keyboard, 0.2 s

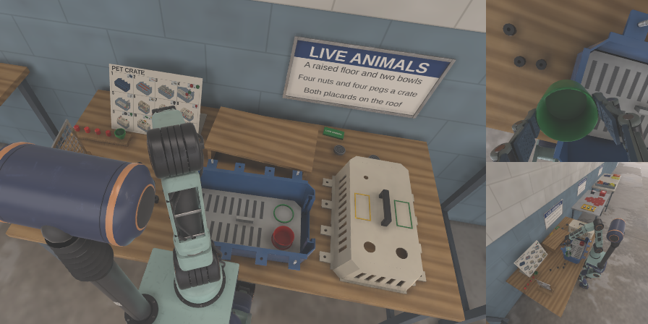R -174 963 617, 4 100 -7, 92 -1 38, 74. Base. Camera 1192, 4 81 58, 100 -5 0

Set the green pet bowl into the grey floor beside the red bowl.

> d45 r1 w6 e8 x3
